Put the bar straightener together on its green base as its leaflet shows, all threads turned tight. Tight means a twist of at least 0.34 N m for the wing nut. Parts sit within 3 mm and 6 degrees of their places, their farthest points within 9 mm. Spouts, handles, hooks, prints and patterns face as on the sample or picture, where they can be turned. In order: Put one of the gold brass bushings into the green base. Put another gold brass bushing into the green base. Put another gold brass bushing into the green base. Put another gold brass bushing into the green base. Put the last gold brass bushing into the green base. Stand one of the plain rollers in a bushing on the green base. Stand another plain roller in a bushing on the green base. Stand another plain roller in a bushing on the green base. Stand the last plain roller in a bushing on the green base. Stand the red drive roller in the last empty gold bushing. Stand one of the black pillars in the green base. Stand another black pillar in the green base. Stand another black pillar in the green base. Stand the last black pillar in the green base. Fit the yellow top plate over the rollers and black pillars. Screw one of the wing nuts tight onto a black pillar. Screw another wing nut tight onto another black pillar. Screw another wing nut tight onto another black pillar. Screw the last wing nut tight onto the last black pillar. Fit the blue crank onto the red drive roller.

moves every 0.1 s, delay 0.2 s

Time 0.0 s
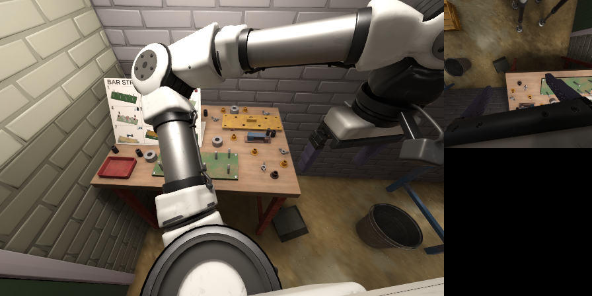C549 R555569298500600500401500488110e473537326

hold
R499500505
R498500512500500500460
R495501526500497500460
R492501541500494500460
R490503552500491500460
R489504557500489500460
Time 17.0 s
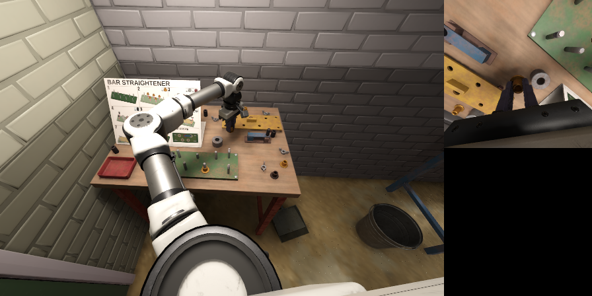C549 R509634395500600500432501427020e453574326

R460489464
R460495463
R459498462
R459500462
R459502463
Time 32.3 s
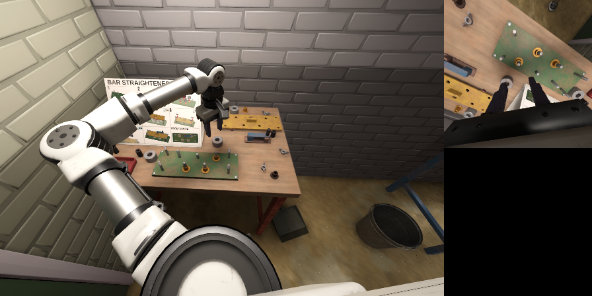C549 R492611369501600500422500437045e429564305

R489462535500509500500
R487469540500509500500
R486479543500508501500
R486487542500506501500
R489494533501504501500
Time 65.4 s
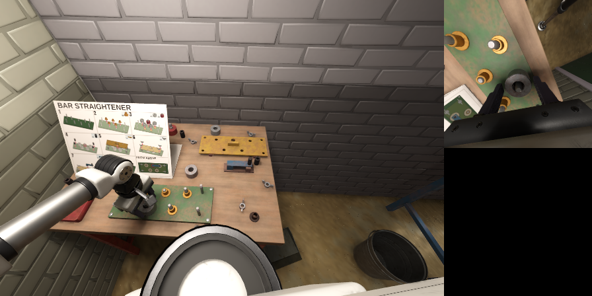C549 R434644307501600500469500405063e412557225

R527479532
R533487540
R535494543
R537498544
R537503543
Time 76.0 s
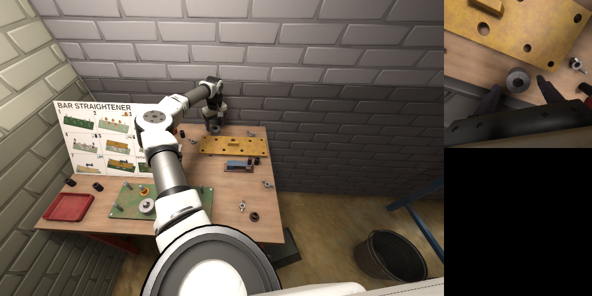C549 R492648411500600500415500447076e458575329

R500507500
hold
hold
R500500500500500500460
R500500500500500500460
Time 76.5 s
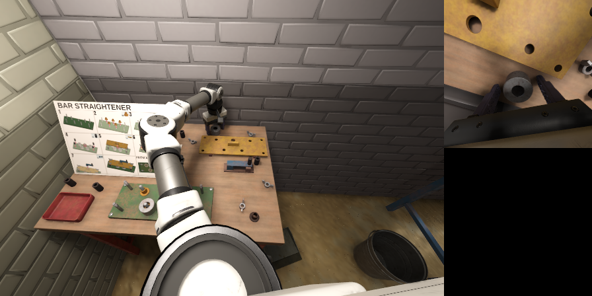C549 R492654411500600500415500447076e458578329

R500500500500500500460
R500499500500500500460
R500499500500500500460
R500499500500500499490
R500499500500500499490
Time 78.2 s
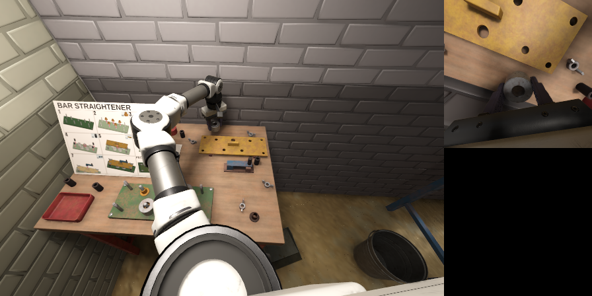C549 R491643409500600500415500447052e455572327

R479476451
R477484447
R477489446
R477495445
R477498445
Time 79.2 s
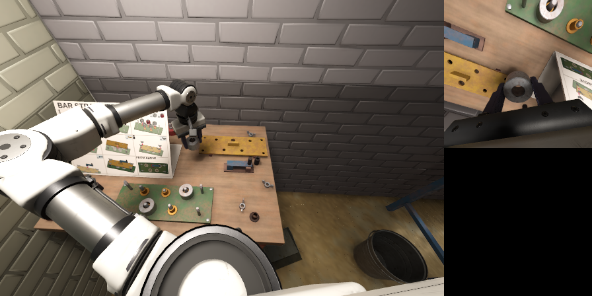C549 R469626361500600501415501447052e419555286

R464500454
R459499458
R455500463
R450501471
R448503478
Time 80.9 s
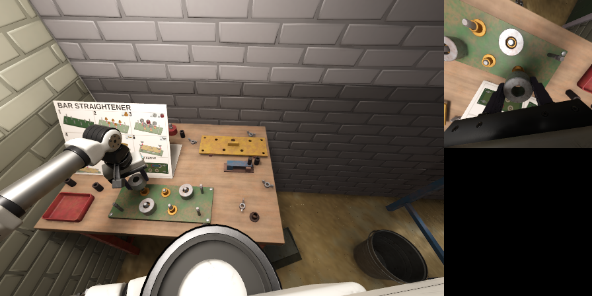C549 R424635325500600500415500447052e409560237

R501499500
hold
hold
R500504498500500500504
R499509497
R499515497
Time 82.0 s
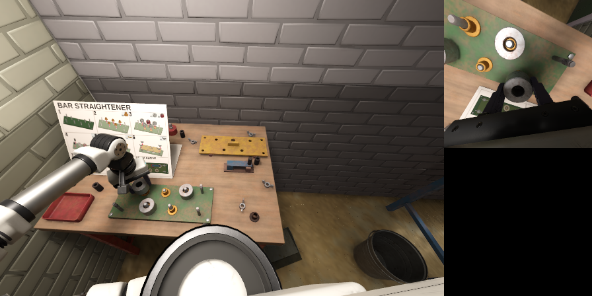C549 R424643324500600500415500447052e409564237

R500510500
R500511500
R500508500
R500505500
R500502500
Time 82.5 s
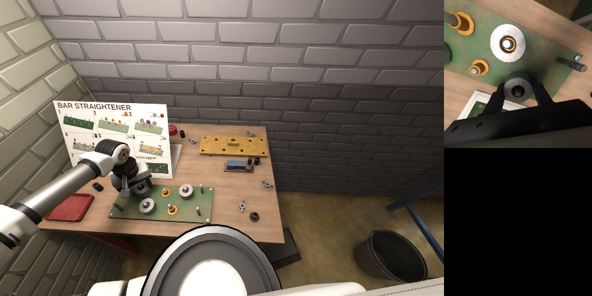C549 R424649324500600500415500447052e408566238

hold
hold
R500501500499500499511
hold
hold
hold
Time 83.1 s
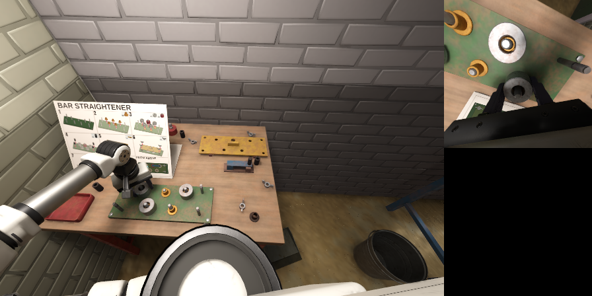C549 R424650324500600500415500447052e408567238

R500497500
R500491500
R500481500
R501470499
R504464495500500500514
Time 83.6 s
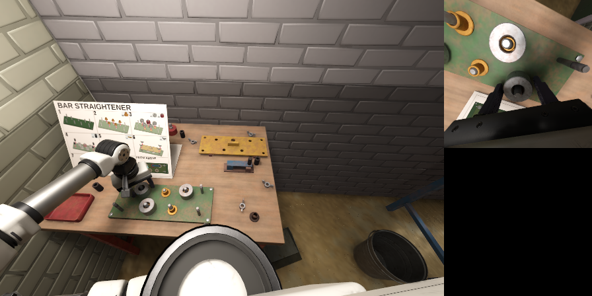C549 R424648324501600500415500447063e408567238

R509465488
R515472480
R521481473499500499500
R521490473
R515496480
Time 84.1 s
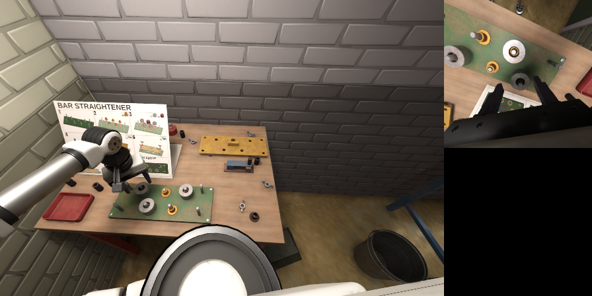C549 R428632318501600500415500447063e411556230

R508499489
R503500496499500500500
R501500499
hold
hold
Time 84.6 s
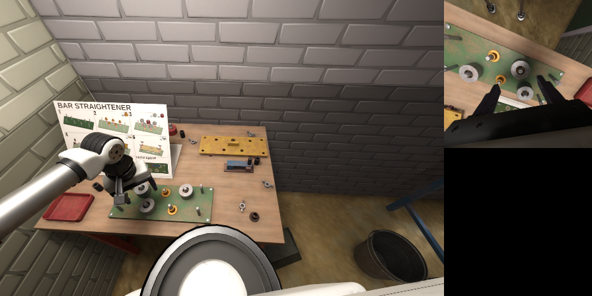C549 R434630311501600499415500447077e413555225

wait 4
B503504500
B508511500
B514519500
B519526500
B524531500
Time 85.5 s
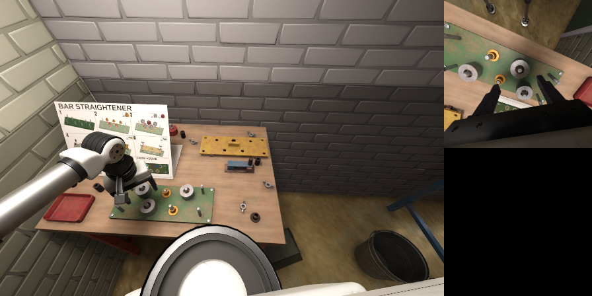C549 R434630311501600498415500447077e412555226

B528536501
B531540501
B532542501
B532542500
B531540500
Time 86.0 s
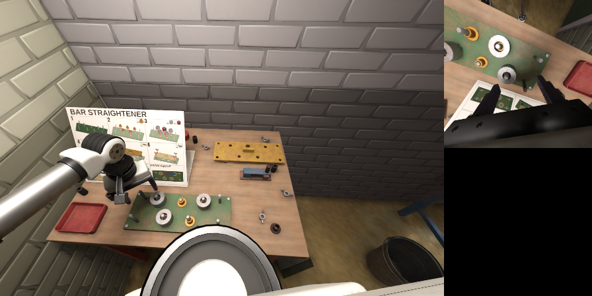C549 R434630311501600498415500447077e413555225

B530538500
B526534501
B522529501
B517522500
B512514500
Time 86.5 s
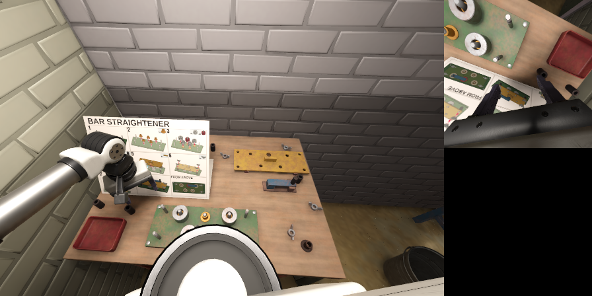C549 R434630311501600498415500447077e413555225

B505507500
hold
hold
hold
hold
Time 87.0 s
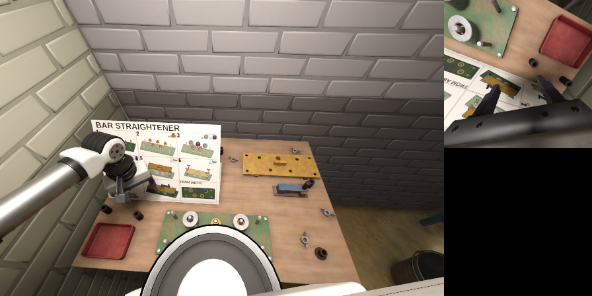C549 R434630311501600498415500447077e413555225

hold
hold
R500493500
R500484500
R500470501
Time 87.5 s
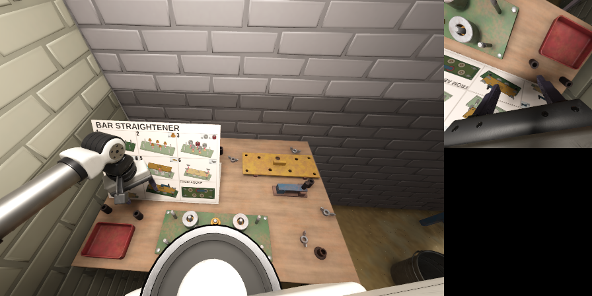C549 R434630311501600498415500447077e413555225

R500458502
R500449504
R502446506499500500500e503487505
R502445509e499494511
R503446512499500499500
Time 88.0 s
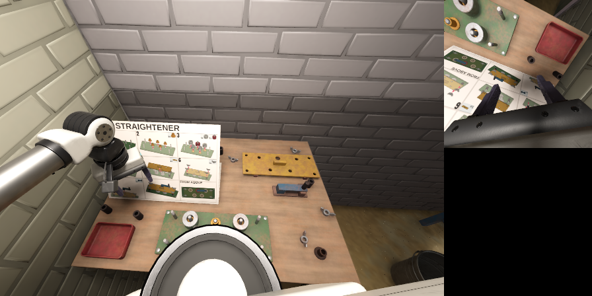C549 R434613311501600498415500447077e415547224

R503447516
R505448521e501484528
R507451527499500500500e498490537
R508455533e498493545
R509463540e499496552
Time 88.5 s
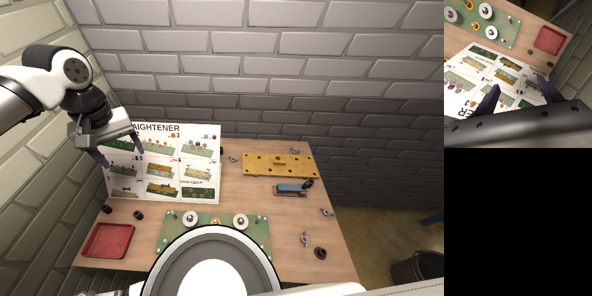C549 R436585318502600498415500447077e416541233

R510470546e503494555
R511480551e508491556
R512489554499500500500e512490555
R513499555
R512506555
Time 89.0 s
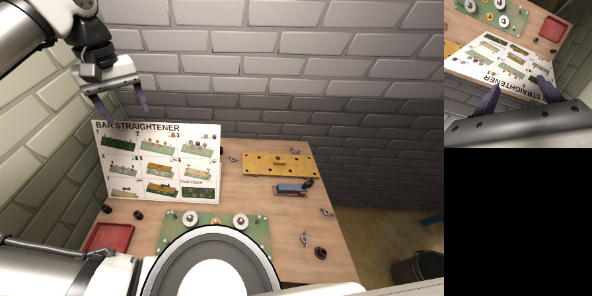C549 R440567339502600496415500447077e417537258

R511515553
R511523550500500499500
R510533545
R509541539
R507548531e506519524
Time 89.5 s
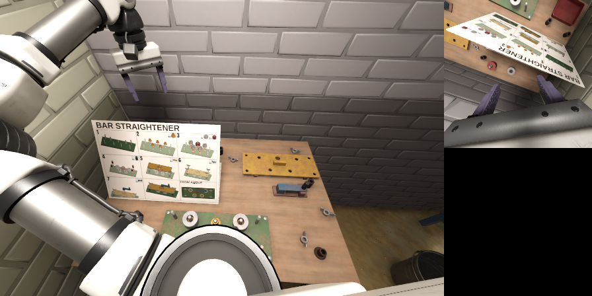C549 R447571366503600495415500447077e424538285

R505552525e504516517
R503554518500500500500
R502556512
R501557507
R501556504
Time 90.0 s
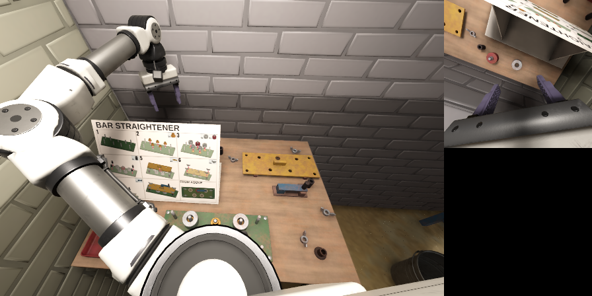C549 R450595381504600494415500447077e428547297

R501553501
R501549499
R501537498
R501523498
R501510499
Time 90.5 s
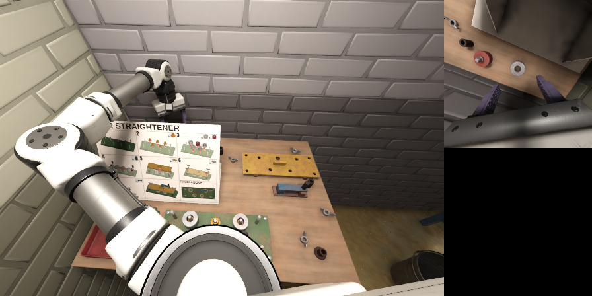C549 R451625383504600494415500447077e425563299

hold
hold
hold
Re502490500
R500500500e506475501
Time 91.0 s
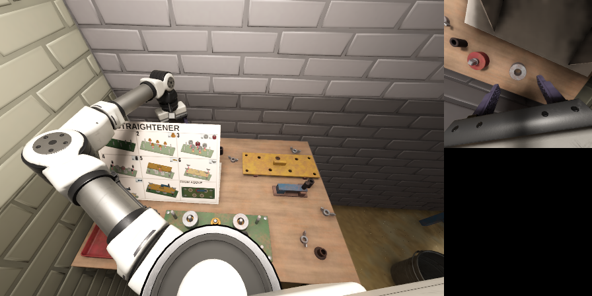C549 R451629382504600494415500447077e424564299

Re510465502
Re514462504
R500500500e516463504
R499500500e519465506
Re521467506
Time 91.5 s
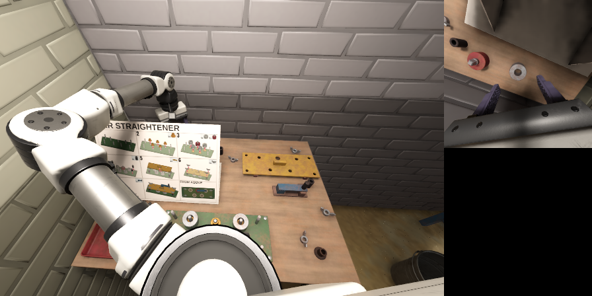C549 R451629382504600494415500447077e428552300

Re522470506
Re523473507
Re522477507
hold
hold
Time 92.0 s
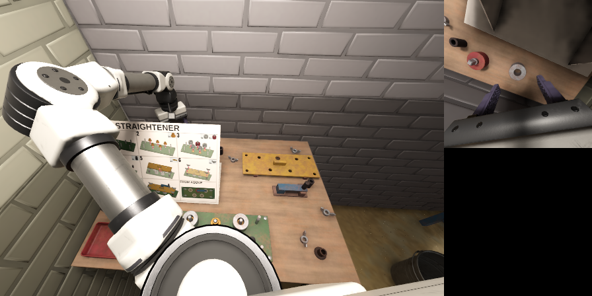C549 R451629382504600494415500447077e438536303

R499500499
hold
hold
R500507502
R501517503e492517504
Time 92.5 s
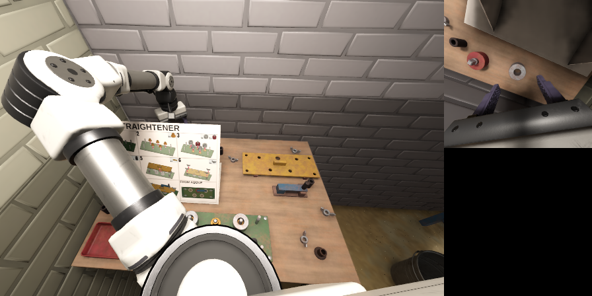C549 R451629382504600494415500447077e442533304

R502532501499500499500e483532504
R502543498e478542503
R502546497e479544502
R502541498501500500500e482541500
R502530499e487533499
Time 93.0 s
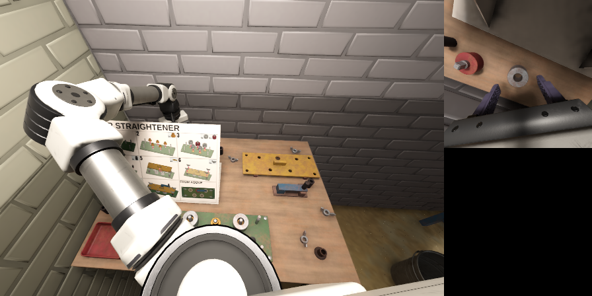C549 R452642382505600493415500447077e436544305

R501520499
R500510500
R500503500
hold
R501500500500500500460
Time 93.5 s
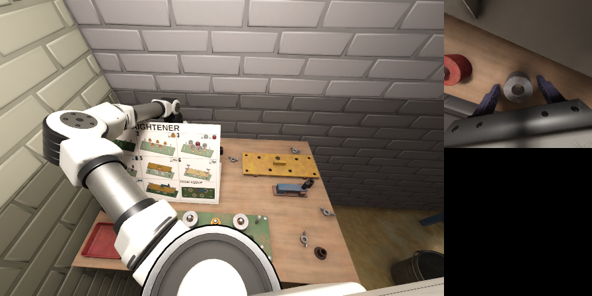C549 R452654382504600494415501447077e431558306

R500500500500500500460
R501500500500500500460
R500500499500500500460
R500500499500500500460
R500500500500500500490
R500500500500500500490
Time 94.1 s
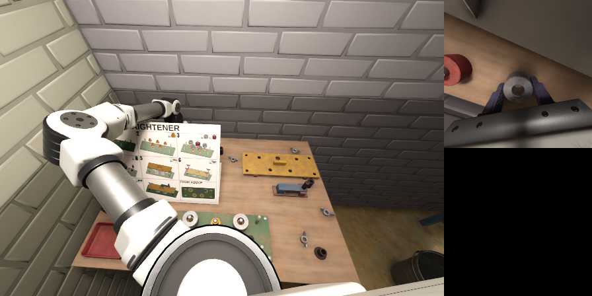C549 R452654382504600494415500447052e431557306

R500500500500500500490
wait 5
R500493500
R500484501
R499467503
R498452503
R498444503e500479491
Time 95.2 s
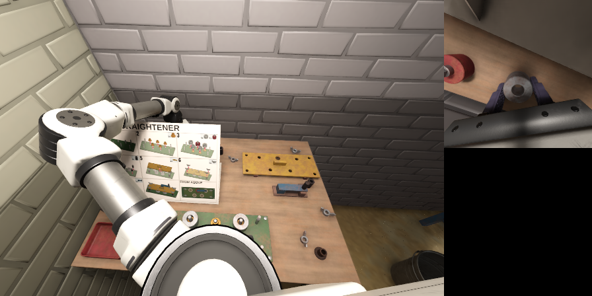C549 R452650382504600494415500447052e431556305

R498442503e499484491
R497442504e498489492
R498441503e498491493
R500441501e497496495
R502442499e498499497
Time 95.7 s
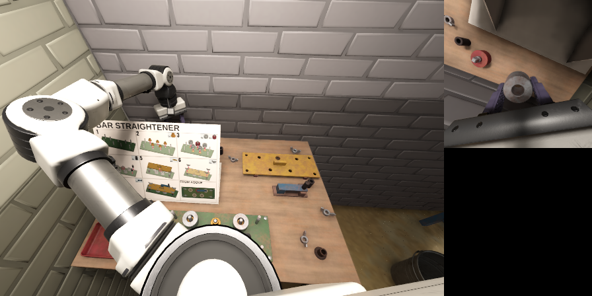C549 R451622384504600494415501447052e430547301

R505442498e502492498
R509443496
R516444493
R521447489e507485498
R528451486e506487498
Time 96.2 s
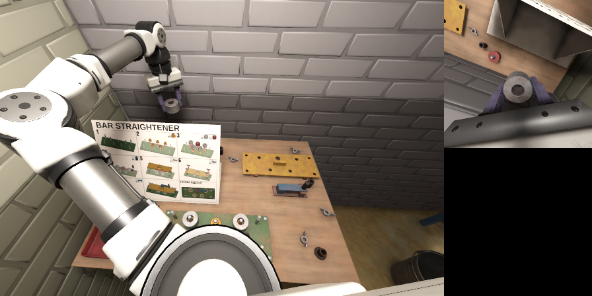C549 R453593383504600494415501447052e431543298

R533457483e508483497
R541465480e507486498
R545473478e504494500
R549482476
R550489475
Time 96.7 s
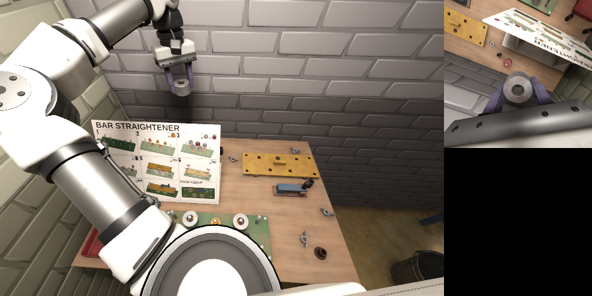C549 R470571374504600494415500447052e434534297

R552495474e504502507
R552501474e505506511
R551510476e506504510
R549518476e506509514
R545526477e504518518
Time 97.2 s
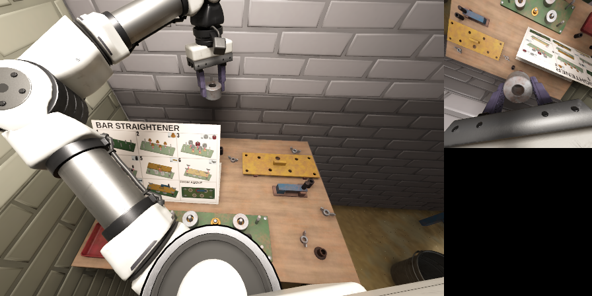C549 R496568361504600494415500447052e436533299

R540535480
R534542484
R529546486
R523550488
R517553491
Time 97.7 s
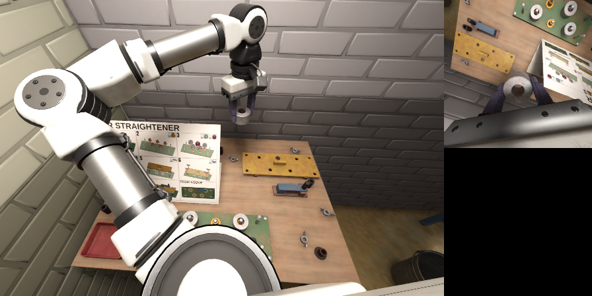C549 R517584351504600494415500447052e439540306

R512555493
R509555495
R506554497
R504549498
R502536499
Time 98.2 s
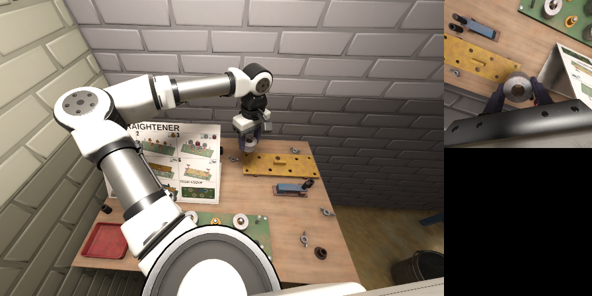C549 R524612347504600494415500447052e440550312

R500523499
R500510500
R500502500
hold
hold
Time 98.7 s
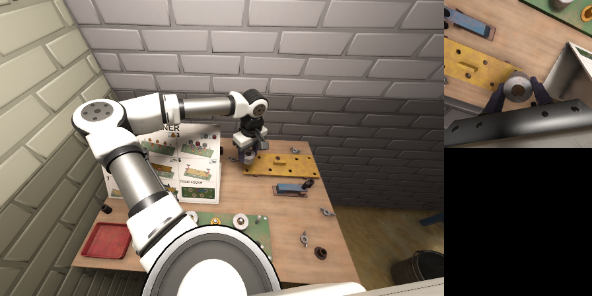C549 R525627347504600494415500447052e440558315

B497501500
B487504500
B474508500
R500497498500500499500 B460512500
B449516501
B442519501
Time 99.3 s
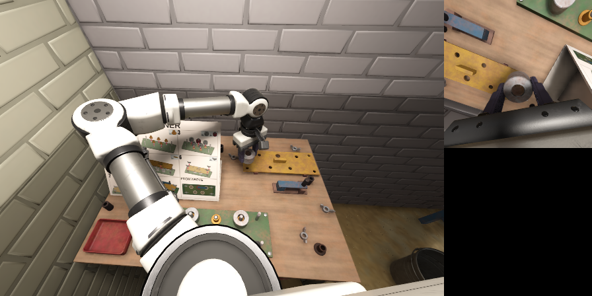C550 R525627347504600494415500447052e440558314

B439520501
B440519500
B444517500
B451515500
B462512501
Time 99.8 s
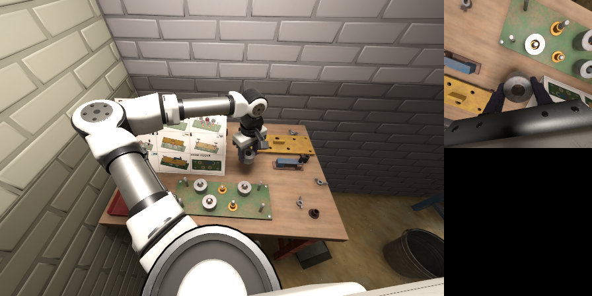C549 R525627347505600494415501447052e440559315

B476508500
B490504500
hold
hold
hold
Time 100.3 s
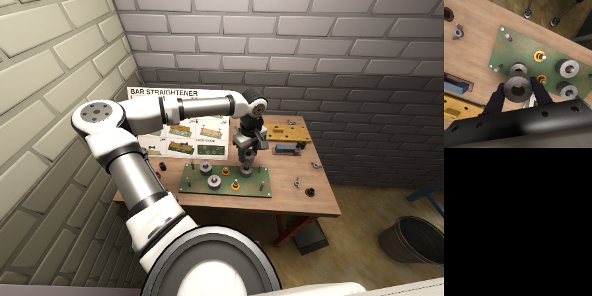C549 R525627347505600494415501447052e440559315

hold
hold
hold
R497499495
R493499488
R486501477
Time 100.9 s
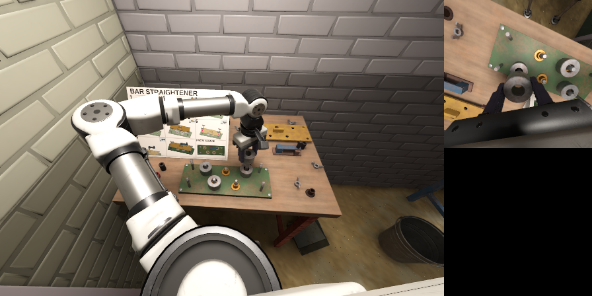C549 R525627347505600494415501447052e440559315

R480504468
R478509465
R480514468499500500500
R487516478
R494514489
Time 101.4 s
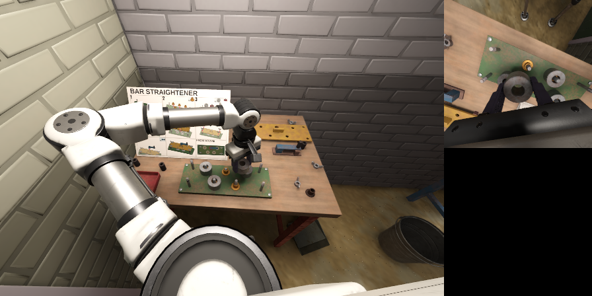C549 R518629335505600494415501447052e431558307

R499508497
hold
R500499500
hold
R500500500500500500504
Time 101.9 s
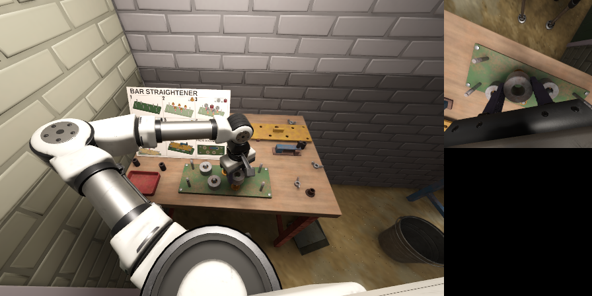C549 R514635329505600493415501447052e428561303

R499504501
R499510501
R499516501
R500518500
R500515500
R500510500
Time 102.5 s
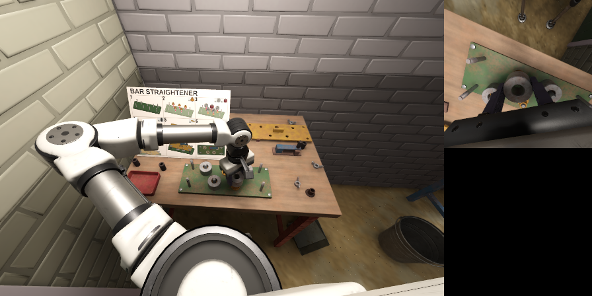C549 R514640330505600493415500447052e428563304

R500508500
R500508500
R500510500
R500510499
R500508499
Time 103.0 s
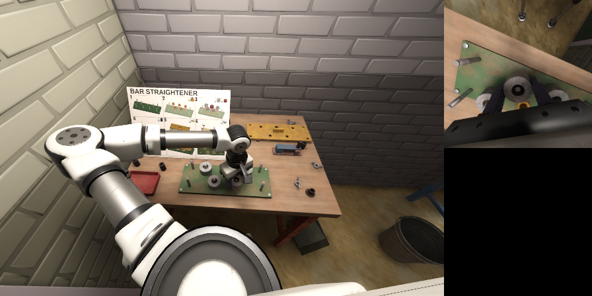C549 R514646330505600493415500447052e428566305

R501505500
hold
R500500500
hold
hold
R500501500500500500511
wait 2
